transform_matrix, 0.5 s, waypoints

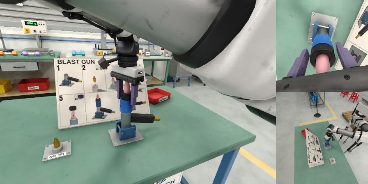R 627 46 165, 1 -1 -100, 94 34 0, 58. Base. Camera 218 242 373, 80 -47 -37, -49 -87 6
matrix: -0.343 0.939 0.007 0.627 0.939 0.343 -0.010 0.046 -0.012 0.003 -1.000 0.165; gripper: 0.058
base: 0.000 0.000 0.000

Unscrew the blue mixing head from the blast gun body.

matrix: 0.621 0.784 0.003 0.627 0.784 -0.621 -0.014 0.046 -0.009 0.011 -1.000 0.163
